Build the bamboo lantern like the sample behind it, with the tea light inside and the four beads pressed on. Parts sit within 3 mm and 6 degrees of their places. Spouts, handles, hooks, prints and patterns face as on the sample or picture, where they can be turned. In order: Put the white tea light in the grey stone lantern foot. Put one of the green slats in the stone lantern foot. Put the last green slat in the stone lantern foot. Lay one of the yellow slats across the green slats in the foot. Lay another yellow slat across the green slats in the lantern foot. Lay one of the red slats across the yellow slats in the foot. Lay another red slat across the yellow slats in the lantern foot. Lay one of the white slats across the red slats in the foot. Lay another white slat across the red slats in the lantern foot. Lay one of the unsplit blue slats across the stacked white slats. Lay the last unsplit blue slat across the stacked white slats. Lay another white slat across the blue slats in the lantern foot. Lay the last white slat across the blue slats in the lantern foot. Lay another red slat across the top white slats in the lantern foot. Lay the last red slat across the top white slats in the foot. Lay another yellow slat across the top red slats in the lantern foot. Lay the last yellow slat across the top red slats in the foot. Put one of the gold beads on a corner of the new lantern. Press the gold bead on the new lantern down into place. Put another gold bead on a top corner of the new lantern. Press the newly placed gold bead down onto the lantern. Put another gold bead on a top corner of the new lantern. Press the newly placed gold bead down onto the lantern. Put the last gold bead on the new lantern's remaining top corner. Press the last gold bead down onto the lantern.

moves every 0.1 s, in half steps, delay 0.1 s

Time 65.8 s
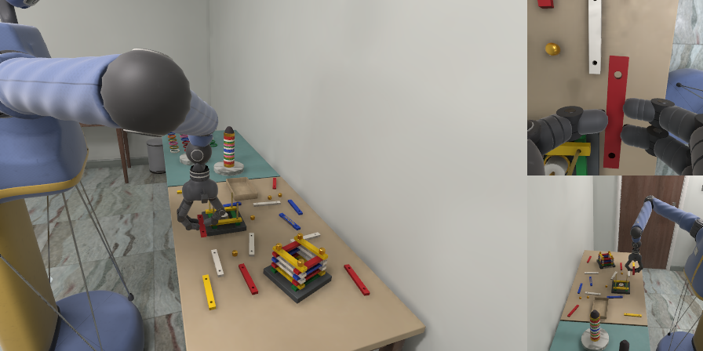C523 R457632464500600500405500470013t500481658i515517660m485517660e460511363

R539450596e544462586
R543476606500498500500e547474601
R545492609e544486600
R544500607501496497500
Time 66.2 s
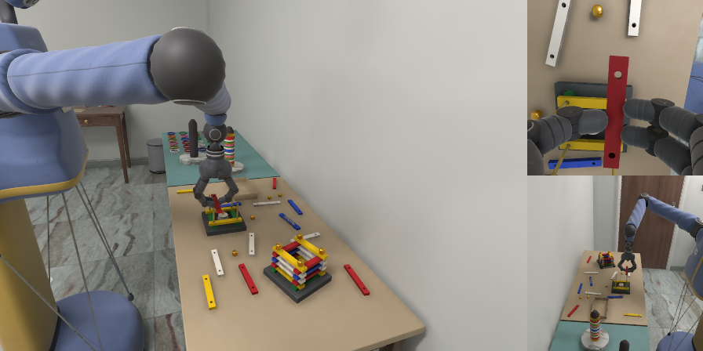C523 R466626483499600500405499469013t500481658i515517660m485517660e468505379

R536504589
R525508565502498499500
R514508536
R504502514
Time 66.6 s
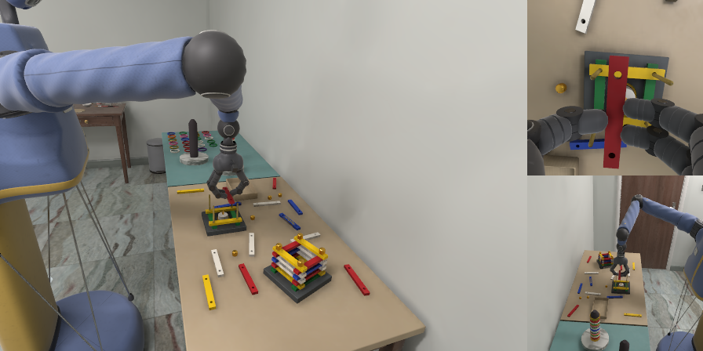C523 R474628500499600500406499467013t500481658i515517660m485517660e475505398

hold
hold
hold
R513502508
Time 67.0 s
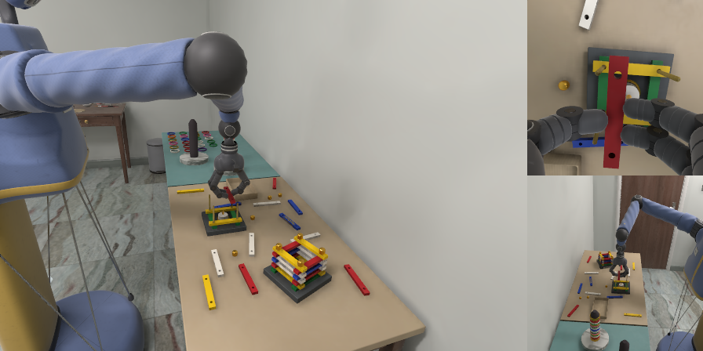C523 R474628501500600500406500467013t500481658i515517660m485517660e476505400

R524504515
R524504515500502500500
R514504510
R503504505
